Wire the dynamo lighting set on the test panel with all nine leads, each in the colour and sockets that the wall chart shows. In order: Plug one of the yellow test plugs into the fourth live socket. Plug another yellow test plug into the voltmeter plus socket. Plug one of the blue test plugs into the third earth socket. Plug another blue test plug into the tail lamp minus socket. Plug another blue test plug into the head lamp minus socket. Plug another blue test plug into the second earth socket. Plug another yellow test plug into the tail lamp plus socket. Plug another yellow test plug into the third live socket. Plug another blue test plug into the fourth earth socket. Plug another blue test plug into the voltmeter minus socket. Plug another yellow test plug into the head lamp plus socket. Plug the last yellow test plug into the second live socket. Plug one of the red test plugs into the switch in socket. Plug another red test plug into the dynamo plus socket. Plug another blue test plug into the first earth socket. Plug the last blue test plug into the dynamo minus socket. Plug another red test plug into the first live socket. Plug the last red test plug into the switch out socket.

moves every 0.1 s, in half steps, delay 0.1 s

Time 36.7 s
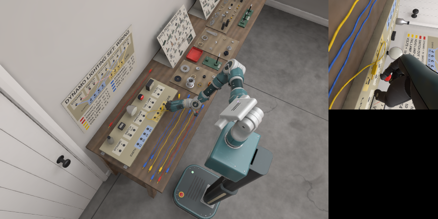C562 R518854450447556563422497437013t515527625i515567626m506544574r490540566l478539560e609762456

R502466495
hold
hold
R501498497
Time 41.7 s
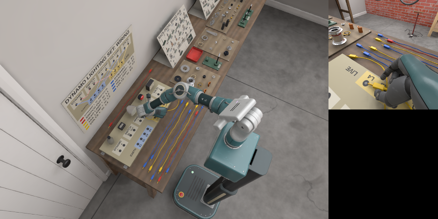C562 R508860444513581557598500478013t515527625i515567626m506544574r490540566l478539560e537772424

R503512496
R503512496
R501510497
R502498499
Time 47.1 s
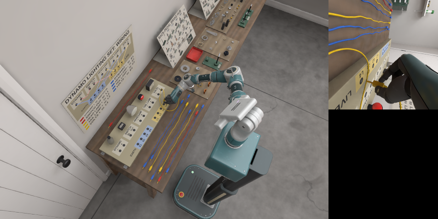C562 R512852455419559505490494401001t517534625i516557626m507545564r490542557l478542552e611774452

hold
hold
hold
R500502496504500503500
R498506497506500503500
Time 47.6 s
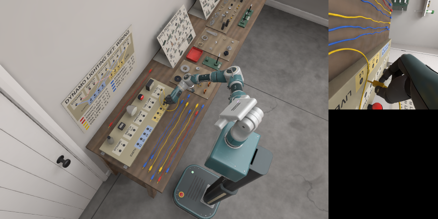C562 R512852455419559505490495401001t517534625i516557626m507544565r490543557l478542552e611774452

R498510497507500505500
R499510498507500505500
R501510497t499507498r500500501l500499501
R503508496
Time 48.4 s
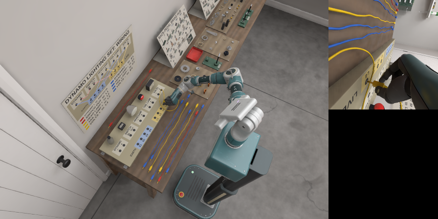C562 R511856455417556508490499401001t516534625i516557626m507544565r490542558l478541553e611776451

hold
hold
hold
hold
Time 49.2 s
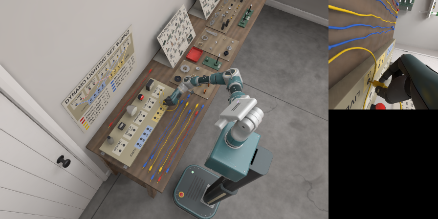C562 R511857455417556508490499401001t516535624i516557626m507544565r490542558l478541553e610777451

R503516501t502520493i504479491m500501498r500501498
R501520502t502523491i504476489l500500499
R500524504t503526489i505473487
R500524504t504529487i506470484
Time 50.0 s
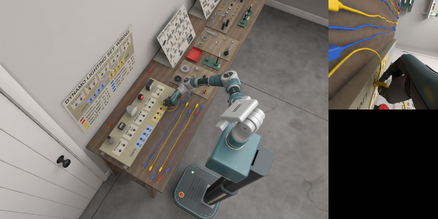C562 R511860456417555507490498400000t511538623i516558626m507545563r490543556l478542551e607781449

R504520507
hold
hold
hold
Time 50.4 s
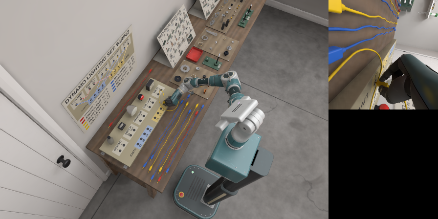C562 R512860456417555507490498400000t510539623i516559626m507545563r490543556l478542551e607781449

R501508502t505516494i504480492
R501500497t501500500i500499500
R500498496t500499500i500501500
R500498496t500498500i499501500
R498484497t500498500i499501500
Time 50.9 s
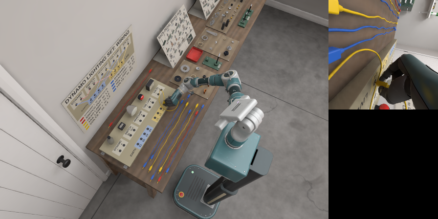C562 R512860456417556508490499401001t510537623i516561627m507545563r490543556l478542551e608780450

R497470495t500498500i499501499e505478509
R495466491t502495501i499503499m500498503r500498503l500499501
R494474490t504496501m500499503r500499503l501498505
R498484492t504496501i500501499m500499507r500498506l500499504
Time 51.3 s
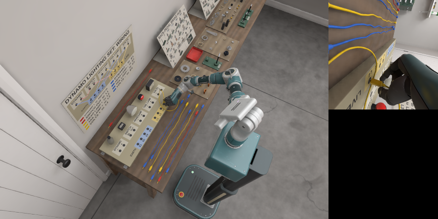C562 R511856456417556508490500401004t510534623i515563626m507545564r490543557l478541551e610776451

Rr500500504l500499503
Ri500499500r500500502l500500502
Rt501502500i500498500m499500505r500499504l501499504
Rt501504500i500496500r500499504
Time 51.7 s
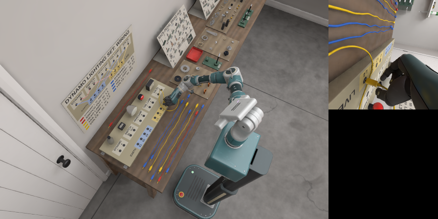C562 R511854455418556508490499401008t514531624i515564625m507544570r490541562l478540556e610775452

Ri501495500
Rt501504500i501495500m500500501
Rt500503500i500495500
Rt500503500i500495500
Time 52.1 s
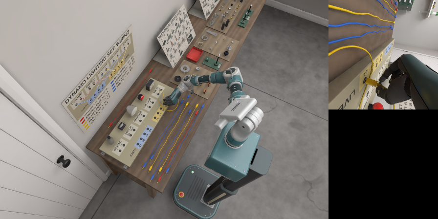C562 R511854455417556508490499401001t515535624i516559625m506543574r490540566l479539559e610775451

Rt500504500i500495500
Rt500504500i501495500
Rt500501500i500498500
Rt501510497i502488496m500500498r500500499l500500499
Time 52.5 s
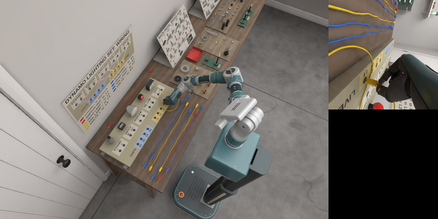C562 R511854455417556508490499401000t515537625i516555626m506543574r490540566l479539559e610775451

Rt503520493i504480492m500500497r500500497l500500497
Rt503525490i505475489m500500497l501500497
Rm500500497r500500497
R499502498m500500497r500500497l501501497
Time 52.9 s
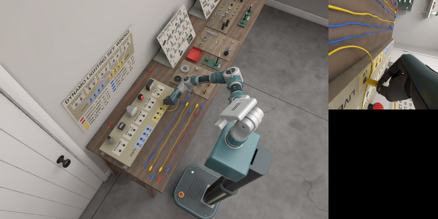C562 R511854455417556508490499401000t514538625i516553626m506543572r490540563l479539557e610775451

R499506498m500500497
R500510500m500500497r500500497l500500498
R501514502m500500497r500500497l500500498
R499518503
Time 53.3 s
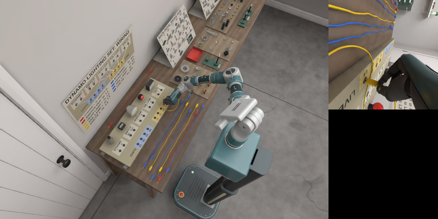C562 R511854455417555508490499401000t514538624i516553626m506544568r490540560l479540554e610776451

R500520504m500500497r500501498l500501498
R500522504
R501524506
Rt505524490i505475488m500501498r499501499l500501499
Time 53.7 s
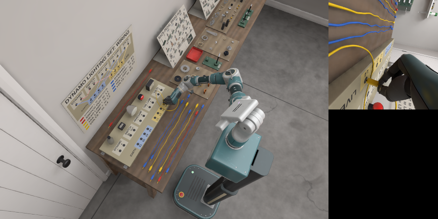C562 R511855455417555508490499400000t512539624i516553626m506544564r491541557l479540552e609777451

R500524504
hold
Rm500501500r500501499l500501500
hold
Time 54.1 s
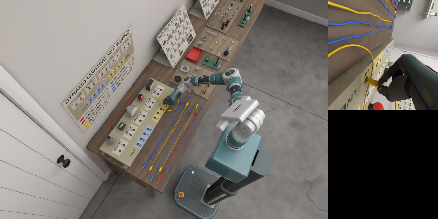C562 R511855455416554507490498401000t512539624i516554626m506545563r490542556l478542551e609777451

R500524504
R501526506
hold
R501528506
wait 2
R501530506
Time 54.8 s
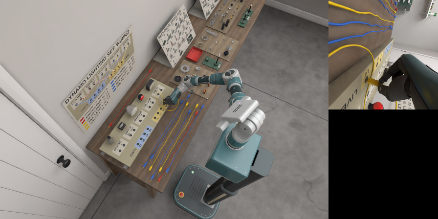C562 R511855456416554507490498400000t512540624i516555626m506545563r490542556l478542551e608777451

hold
R502532508
hold
R502532508
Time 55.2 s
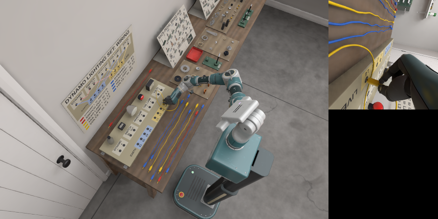C562 R510855456416554507490498400000t512540624i516555626m506545563r490542556l478542551e608778451

hold
hold
R502532508
R502534508
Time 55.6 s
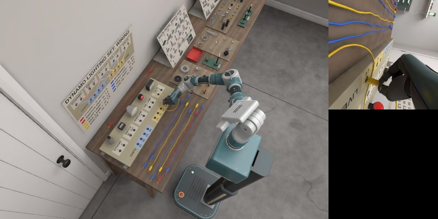C562 R511855456416554507490498400000t512541624i516555627m506545563r490542556l478542551e608778451

R500534509
hold
hold
R499514503t505521491i505472488r500501500
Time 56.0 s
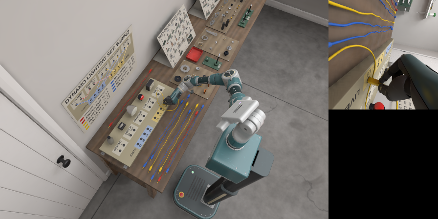C562 R511856456416554507491498400000t512541623i516556627m506545563r490542556l478542551e608778450

R501500497t505513495i504481492m500500502r500500502l500499501
R501498497t504498499i501497497m500497505r500499503l501499503
Rt502488501i499509499m500497509r500498507l501498507
R506500499503500498500t500487500i496512499m500499508r500499504l500499504
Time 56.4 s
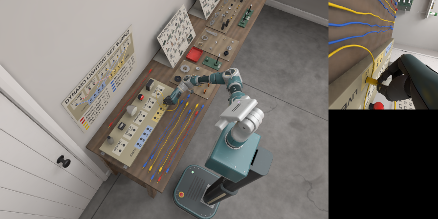C562 R511855456417555507490498401000t515539624i520556626m506544565r490542558l478541552e609777451

R510488497504496495500i497511500m500501506
R516474496514486488500t500495500m500500502r500500502l500500502
R521468497525474479500t500499500i499501500m500500501
R530468500533466473500i500499500
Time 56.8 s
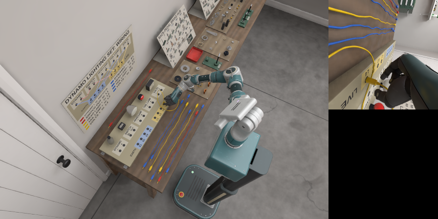C562 R513854456419559507494503400013t515527624i515568625m506543574r490541562l478540557e611773452

R534472504536460466500i500498500r500500502
R537478509538458465500l501499501
R539484513538458465500
R542490513540458464500r500499501
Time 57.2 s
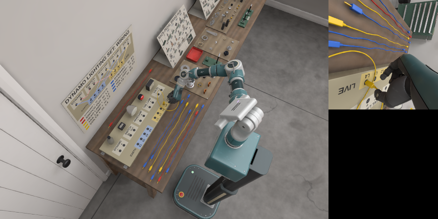C562 R520848457432573503524526406013t515527624i515567626m506543574r490541565l478540559e610763456

R542494513540458464500
R539500513539458462500
R537504514539460462500
R537506514540458464500
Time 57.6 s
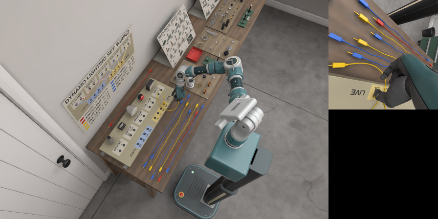C562 R529848460450586508557539428013t515527624i515566626m506543574r490540566l479539559e606758457

R536510512538458465500e463492503
R536514512538458465500
R534516511540458464500
R531522510540458464500
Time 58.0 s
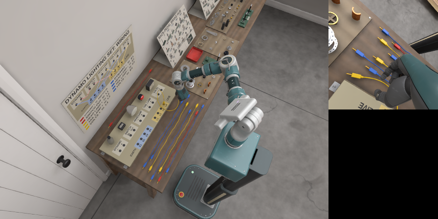C562 R537850464468593520584537460013t515527624i515566626m506543574r490540566l479539559e599756457

R526526513540458464500
R518532511540458464500
R509536509538460465500
R503534505534466470500
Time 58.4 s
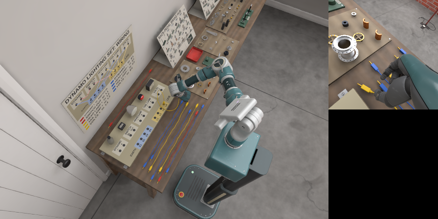C562 R543856468483590539598520496013t515527624i515566626m506543574r490540566l479539559e589760456

R499528503526472476500
R498520501517482486500
R500512500508492493500
hold
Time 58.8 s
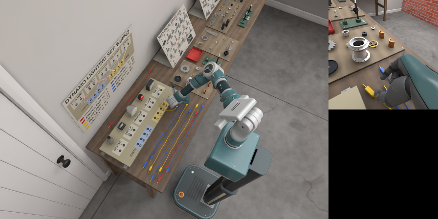C562 R543862470488584553598502519013t515527624i515566626m506543574r490540566l479539559e579766453

R502502499
R501500497
hold
hold
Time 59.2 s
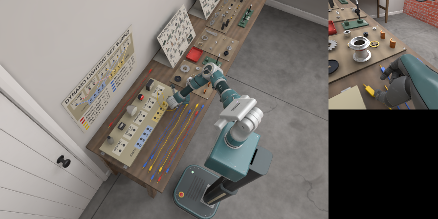C562 R543863470489584553598501520013t515527624i515566626m506543574r490540566l479539559e578767452

hold
R500500500
R497502504500502500500
R497502506500504500500
R497502506500506500500
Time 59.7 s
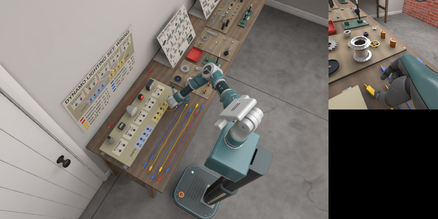C562 R543863471489584553598501519013t515527624i515566626m506543574r490540566l479539559e578767452

R498502508499506498500
R498502508
R496502509500504500500
R495502507500504500500
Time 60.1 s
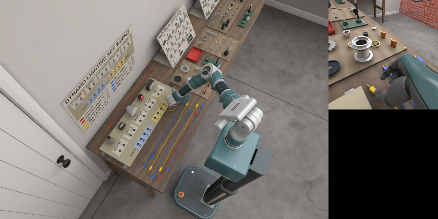C562 R542864473491584553599500515013t515527624i515566626m506543574r490540566l479539559e577768452

R495502507500506500500
R497502506
R498504505500504500500
R501508502
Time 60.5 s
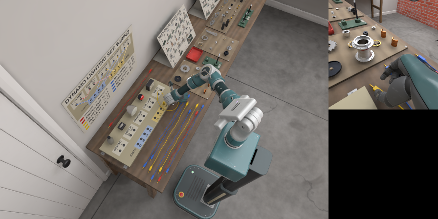C562 R541865475493584553599500512013t515527624i515566626m506543574r490540566l479539559e575768451

R502510499
R501512497
R501512497
R501510497
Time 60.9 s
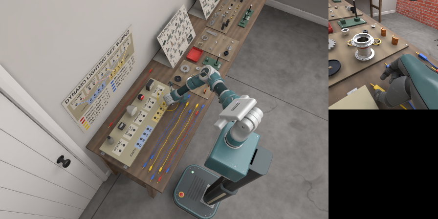C562 R541867476494584553599500511013t515527624i515566626m506543574r490540566l479539559e574770450

R501508497
R501508493500514500500
R501506490500528500500
R501502490500538500500
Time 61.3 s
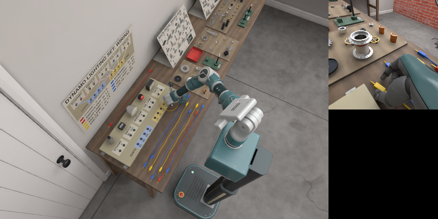C562 R541869475497585553600500505013t516527624i515566626m506543574r490540566l479539559e573772449

R501500490500538500500
R502502492500526500500
R502508495
R503510498
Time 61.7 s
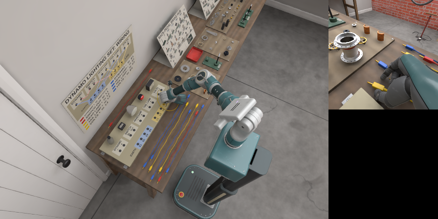C562 R542870474509585553599500483013t516527624i515566625m506543574r490540566l479539559e570775447

R502498499
Rt498500501
hold
Rt499500500
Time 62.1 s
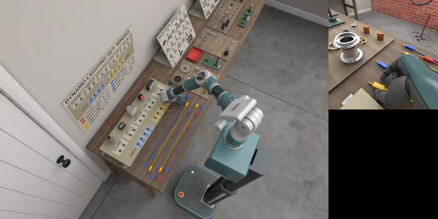C562 R542870474509585552599500484012t516527624i515566625m506543574r490540566l479539559e569775446

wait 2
Rt499505500i500495500
hold
R503500496i500494500
Rt499505500i501494500
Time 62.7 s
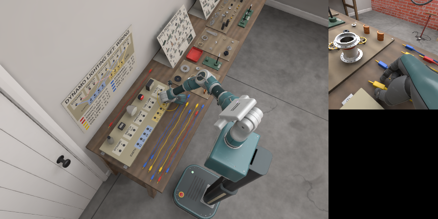C562 R542870474509585553599500484007t516530625i515562626m506543574r490540566l479539559e570775446

Rt499505500i501494500
Rt499506500i501494500
Rt499503499i500497499
Rt499508497i501493497m500500499r500500499
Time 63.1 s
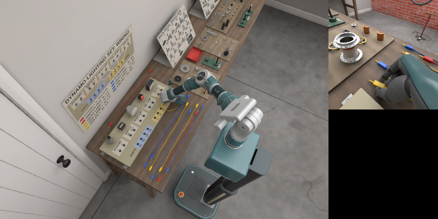C562 R542870474508585553599500484002t516533625i516557626m506543574r490540566l479539559e570775447

Rt500513495i502488495m500500497r500500497l500500498
Rt500516494i502486494l501500497
Rm500500497r500500497
Rt500513496i502488496m500500497r500500497l501500497
